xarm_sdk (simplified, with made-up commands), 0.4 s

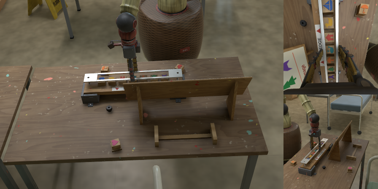R 406 -370 117, -1 0 -100, -94 35 1, 57. Base. Camera 1591 -682 1160, -69 20 -70, 34 94 -7
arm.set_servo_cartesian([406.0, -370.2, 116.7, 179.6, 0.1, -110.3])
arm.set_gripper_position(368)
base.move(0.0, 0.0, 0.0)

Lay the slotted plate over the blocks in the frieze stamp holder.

arm.set_servo_cartesian([407.4, -371.0, 107.3, 179.6, 0.2, -110.3])
arm.set_gripper_position(299)
base.move(0.1, -0.2, 0.0)
